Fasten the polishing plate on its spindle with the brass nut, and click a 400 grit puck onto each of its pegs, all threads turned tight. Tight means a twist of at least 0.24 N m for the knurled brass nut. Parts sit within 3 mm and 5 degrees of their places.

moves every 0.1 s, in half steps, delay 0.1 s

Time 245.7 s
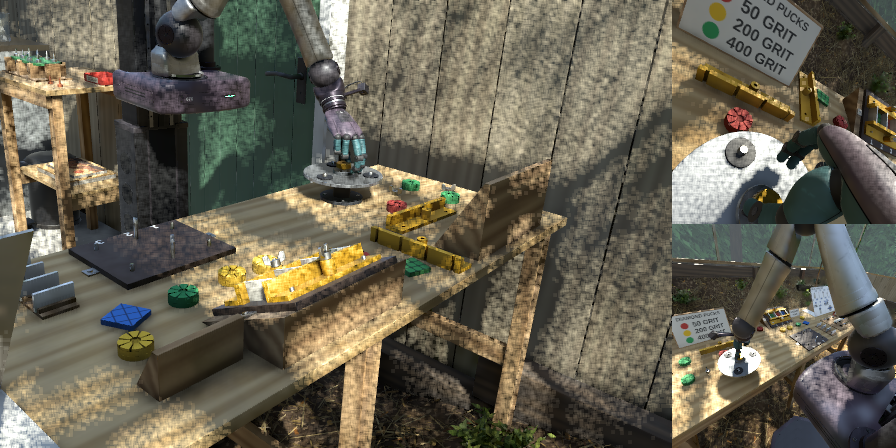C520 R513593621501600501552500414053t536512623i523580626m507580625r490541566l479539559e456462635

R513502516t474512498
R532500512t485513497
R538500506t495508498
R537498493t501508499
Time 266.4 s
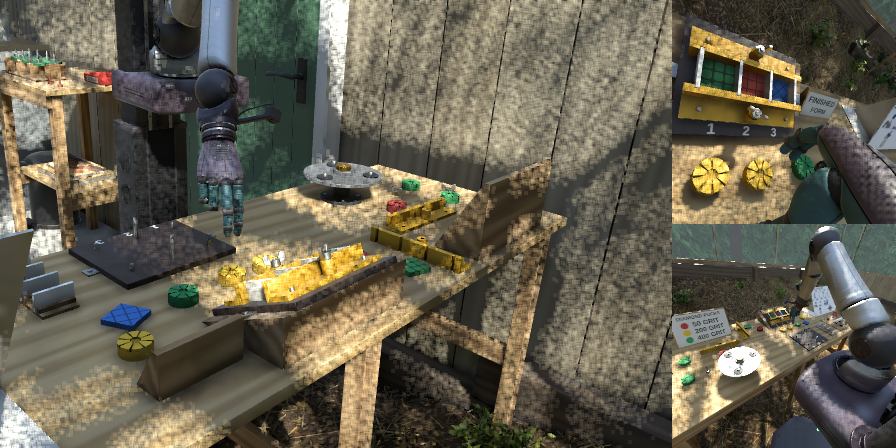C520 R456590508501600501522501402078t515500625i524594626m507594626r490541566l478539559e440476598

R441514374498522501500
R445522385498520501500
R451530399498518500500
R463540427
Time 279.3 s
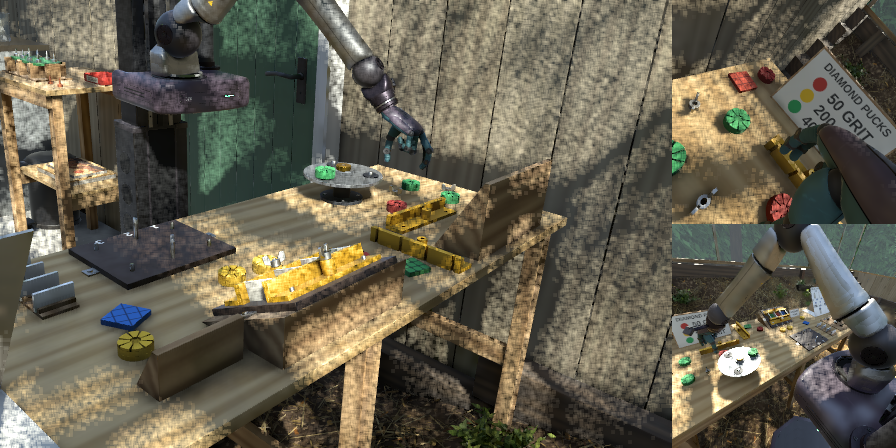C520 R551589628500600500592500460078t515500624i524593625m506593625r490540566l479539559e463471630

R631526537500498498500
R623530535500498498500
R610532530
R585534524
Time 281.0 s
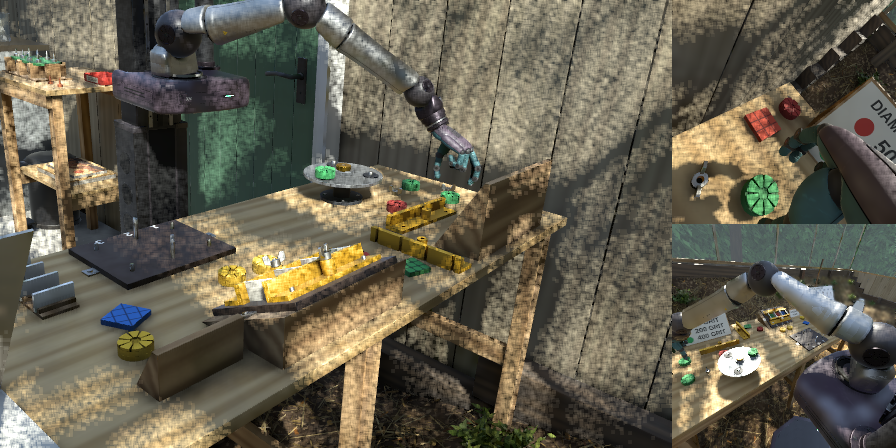C520 R582601636500600500593500462069t515505624i524589625m506590625r490540566l479539559e481503631

R494558499t500505500i500495500m500495500
R496546499t500505500i500495500m500495500
R496528501t500504500i500495500m500495500
Rt500504500i500495500m500495500
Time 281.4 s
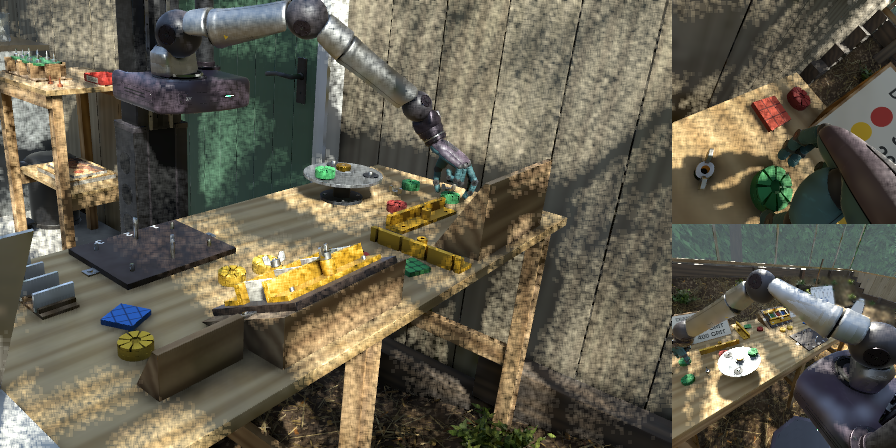C520 R582610636500600500593500462057t515511624i524584625m506584625r490540566l479539559e482509632

R496504499t500504500i500495500m500495500
Rt500504500i500495500m500495500
Rt500504500i500495500m500495500
R498498500t500499500i500495500m500498500
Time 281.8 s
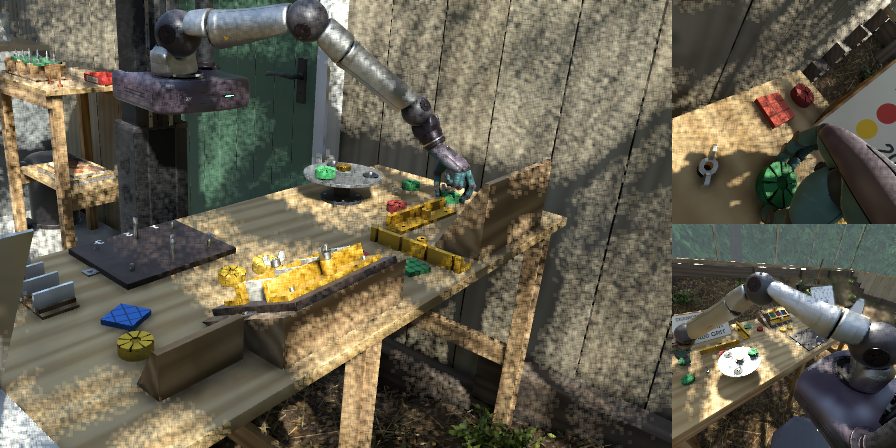C520 R582612636500600500593500462047t515516624i524577625m506578625r490540566l479539559e483510632

Rt501515498i499493499m500494498r500500499l500500499
Rt502532492i499486497m500486496r500500497l501500497
Rt504544484i498480494m499481493
Rt504542485r500500497l501501497
R498494500t504543484i498477494m499478492r500500497l501501497
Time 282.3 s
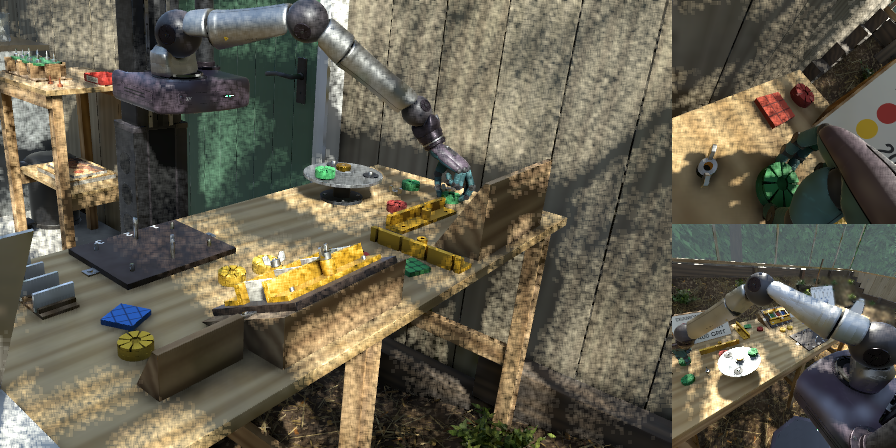C520 R582612636500600500593500462042t515518624i524575625m506576625r490540563l479539557e483510632

R498480500
R496462499500502500500r500500497l500500498
R490432499e488448499
R478408497500502500500r500501497l500500498
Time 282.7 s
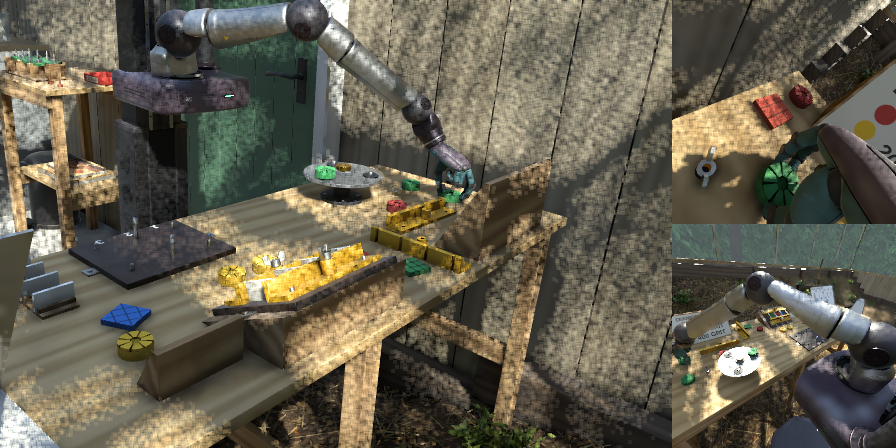C520 R582610636500600500593500462041t515519624i525574625m505575625r490540560l479540554e482509631

R451394492500506500500
R421398484500510500500
R390418476500512500500t506543484i496478494r500501499l500501499
R371440471500514500500
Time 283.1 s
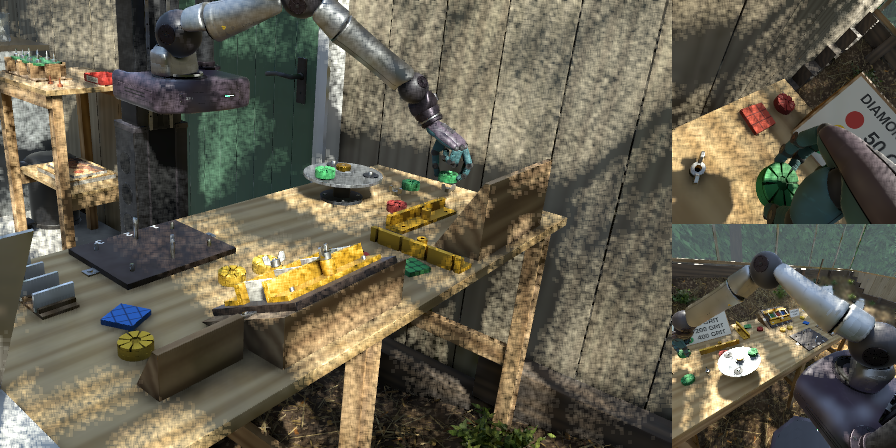C520 R577596635500600500592500460041t514519624i525574625m505575625r490541557l479540552e477494630

R359464470500516500500
R353480469500518502500t505543483m501479493r499501499l500501499e439400528
R355490469500518502500
R359496470500518502500
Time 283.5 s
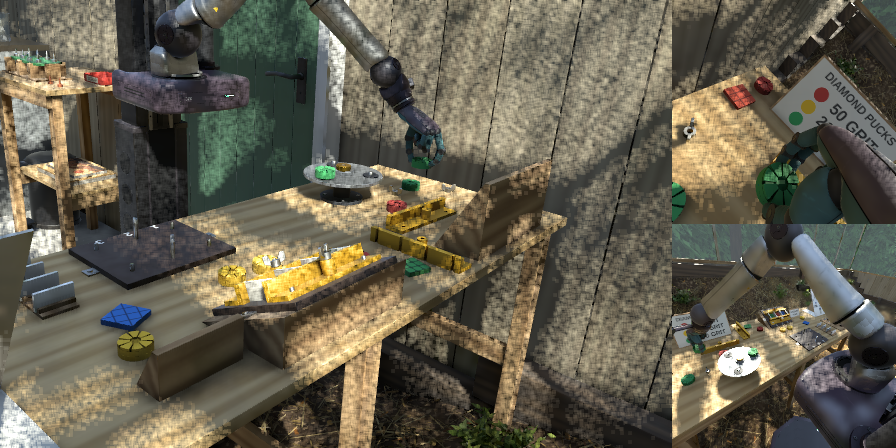C520 R557588630501600500588499452041t516518624i523575625m505575625r490541557l478541551e467475632

R369502473500516502500
R383506474502514500500
R406514480502510500500
R431518487502508500500
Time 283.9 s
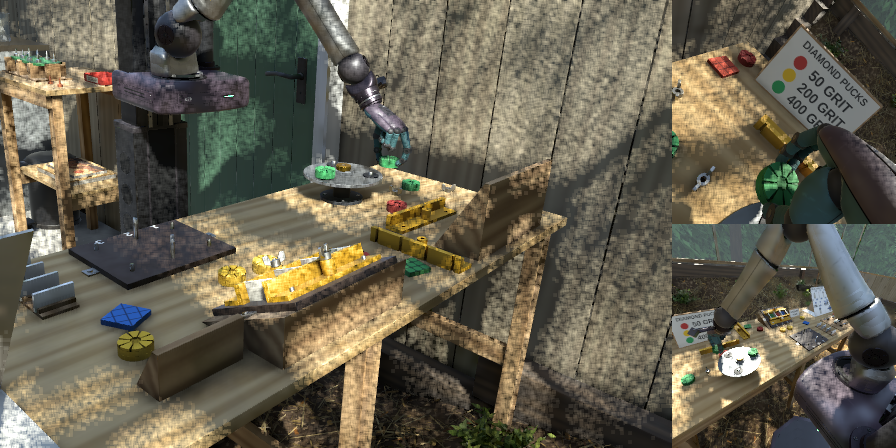C520 R536588626500600499583499445041t516519624i523575625m506575625r490542556l478542551e460465636

R458518494
hold
hold
hold
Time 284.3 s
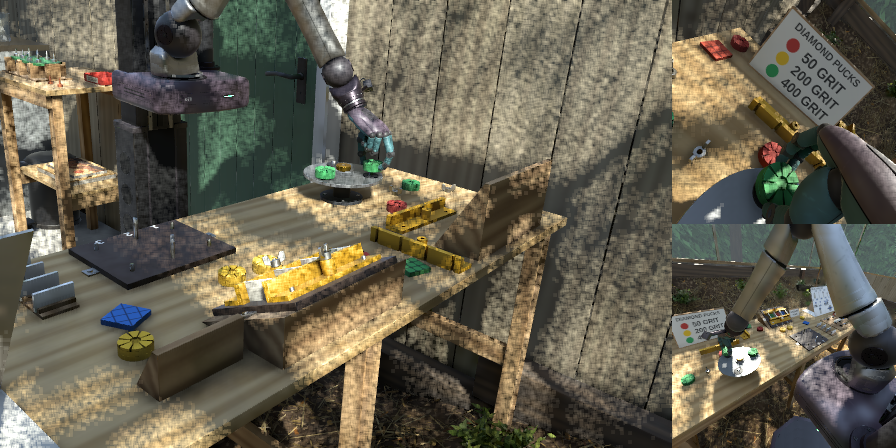C520 R528591624500600500581500442041t516519624i523575625m506575625r490542556l478542551e458464634

hold
R496504501t503543484r500501500
R494508500
R494514500
R494514500
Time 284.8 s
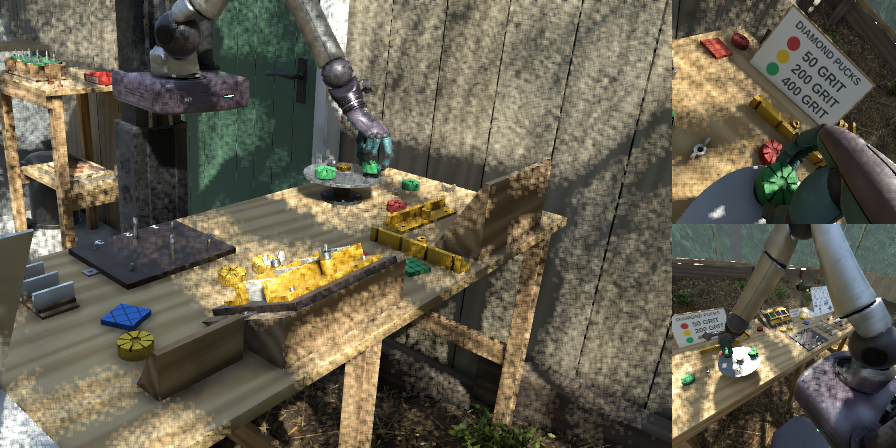C520 R528592624500600500581500442041t516518624i523575625m506575625r490543556l478542551e458464634

R496510501
hold
hold
hold
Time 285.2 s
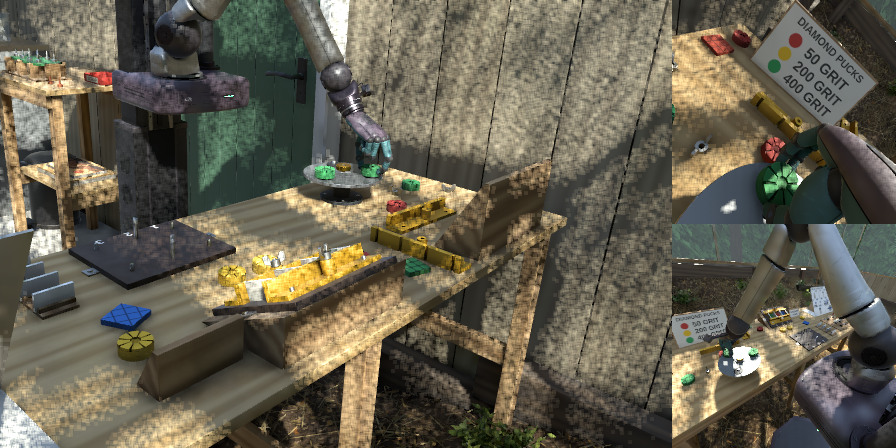C520 R527594624500600500581500442041t515519624i523575625m506575625r490543556l478542551e459466633

R498510501
R498522501
R498532501
R496538501
R496538501
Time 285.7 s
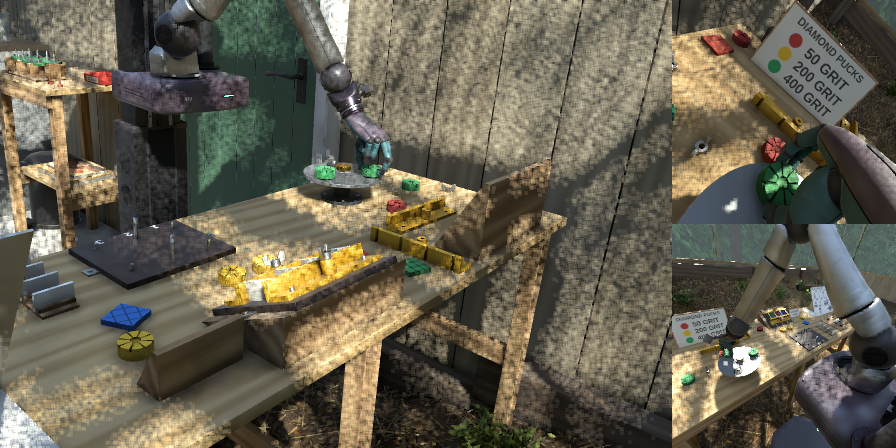C520 R528595624501600500581499442041t515518624i523574625m506575625r490543556l478542551e460466632

R496534501500500502500
R496522501
R494508500
R494498500
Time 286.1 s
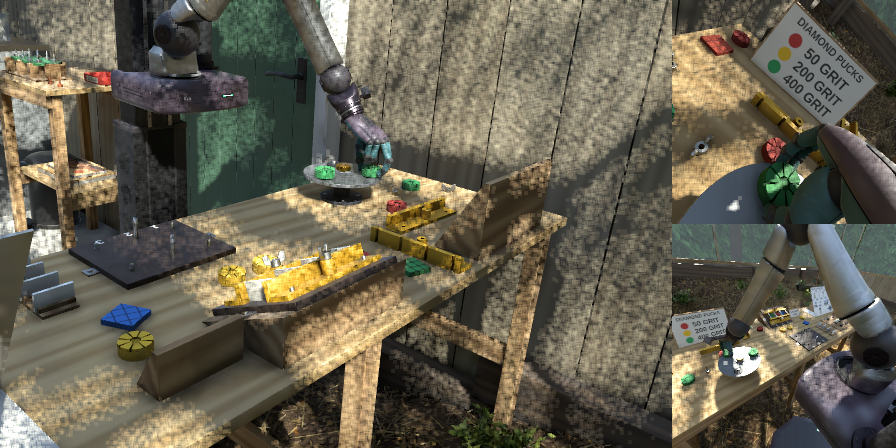C520 R528595624501600499581499442041t515518624i523573625m506574624r490543556l478542551e460467632

R494490500
R494490500
hold
hold
